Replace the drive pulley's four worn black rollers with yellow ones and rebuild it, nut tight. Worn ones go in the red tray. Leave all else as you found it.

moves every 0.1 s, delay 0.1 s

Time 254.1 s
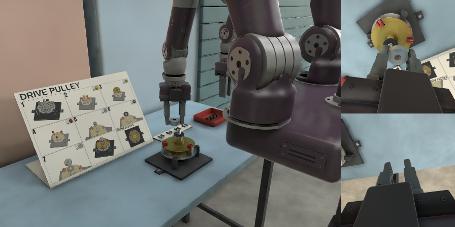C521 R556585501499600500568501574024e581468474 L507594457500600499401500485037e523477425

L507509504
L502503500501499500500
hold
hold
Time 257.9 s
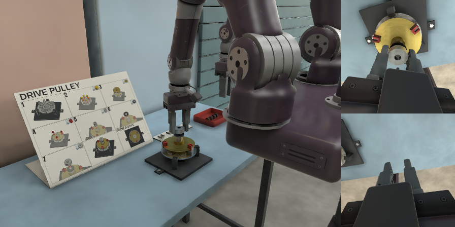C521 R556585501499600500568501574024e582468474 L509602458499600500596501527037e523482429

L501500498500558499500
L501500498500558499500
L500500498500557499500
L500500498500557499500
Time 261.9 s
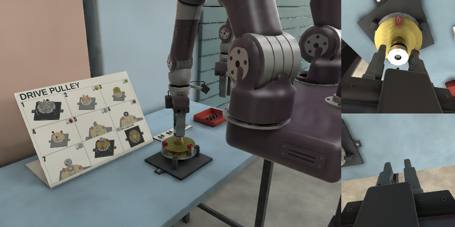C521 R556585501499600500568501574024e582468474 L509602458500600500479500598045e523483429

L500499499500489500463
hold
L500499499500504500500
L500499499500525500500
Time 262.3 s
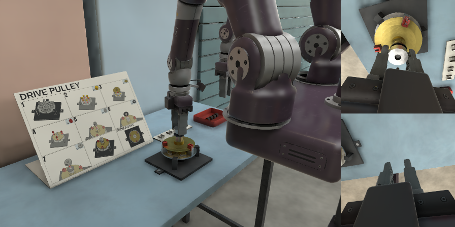C521 R556585501499600500568501574024e582468474 L509602458500600500462500593037e523483429

L500499499500547500500
L500499499500555500500
L500499499500557500500
L500499499500558500500
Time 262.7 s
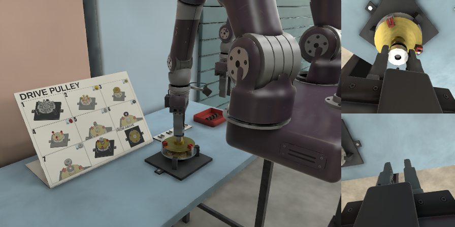C521 R556585501499600500568501574024e581468474 L509602458500600500529500596037e523483429

L500499499500558500500
L500499499500557500500
L500499499500557500500
L500499499500557500500
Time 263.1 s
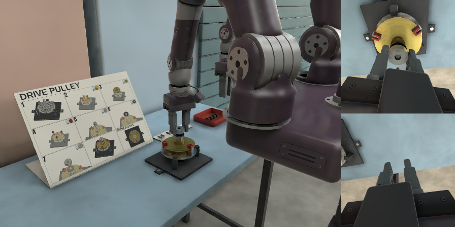C521 R556585501499600500568501574024e581468474 L509602457500600500593500538037e523483429

L501499499500558499500
L501499499500558499500
L501499499500558499500
L501499499500557499500
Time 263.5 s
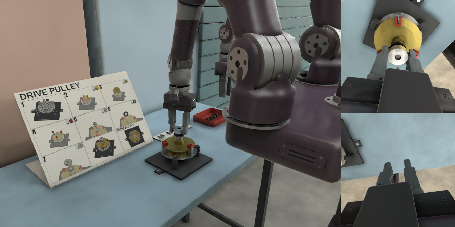C521 R556585501499600500568501574024e581468474 L509602457499600500587500451037e523483429

L501499499500558499500
L501499499500557499500
L501499499500558499500
L501499499500558499500
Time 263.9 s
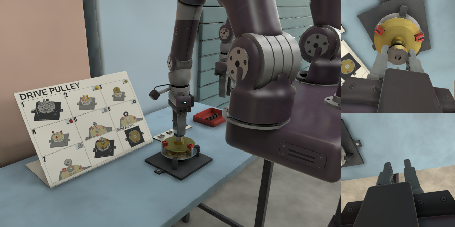C521 R556585501499600500568501574024e582468474 L509602458500600500505500400037e523483429

L501499499500556500500
L501499499500557500500
L501499499500554500500
L501499499500532500500
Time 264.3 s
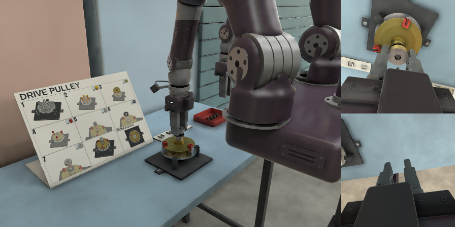C521 R556585501499600500568501574024e582468474 L509603458500600500428500431037e523483429

L501499499500511500500
hold
hold
L501499499500499500510
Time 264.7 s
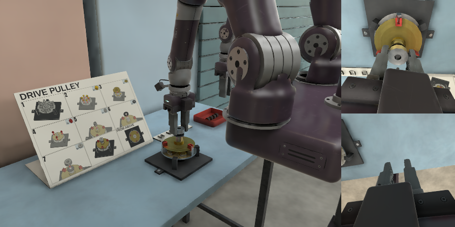C521 R556585501499600500568501574024e582468474 L509603458500600500421500438037e523483429

L501499499500499500509
hold
hold
L500500499500496500500
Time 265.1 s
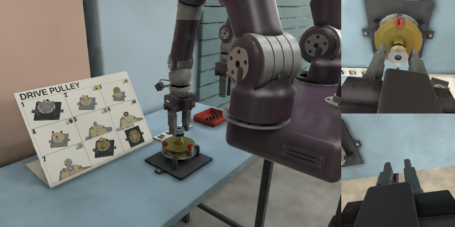C521 R556585501499600500568501574024e582468474 L509602458500600500422500438046e523483429

L500500499500476500500
L500499499500454500500
L500499499500444500500
L501499499500443500500
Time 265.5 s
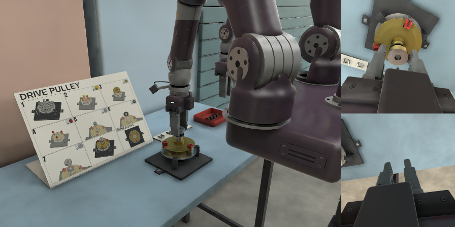C521 R556585501499600500568501574024e581468474 L509603458500600500470500405046e523483429

L501499499500443500500
L500499499500443501500
L500499499500442501500
L501499499500442500500
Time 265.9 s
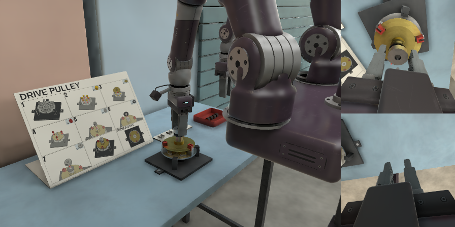C521 R556585501499600500568501574024e582468474 L509603458500600500545500411046e523483429

L501499499500443500500
L500499499499443500500
L500500499500442500500
L500500499500443500500
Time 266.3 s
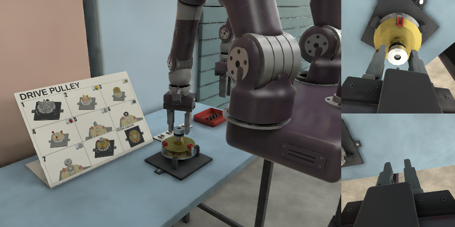C521 R556585501499600500568501574024e581468474 L509602458500600500598500479046e523483429

L501499499500442500500
L501499499500443500500
L500499499500442500500
L500499499500442500500
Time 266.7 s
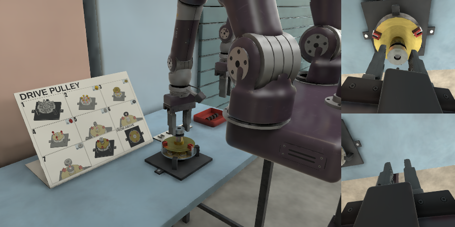C521 R556585501499600500568501574024e581468474 L509603458500600500570500571046e523483429

L500499499500443500500
L501499499500443500500
L501499499500443500500
L500500499500443500500
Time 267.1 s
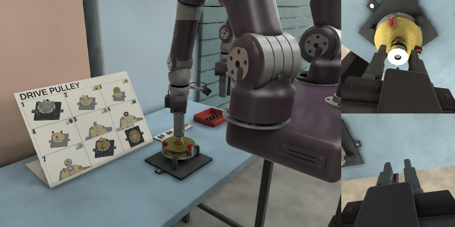C521 R556585501499600500568501574024e581468474 L509602458500600500501500600046e523483429

L500500499500442500500
L501499499500447500460
L501499499500468501460
L500499499500489501460
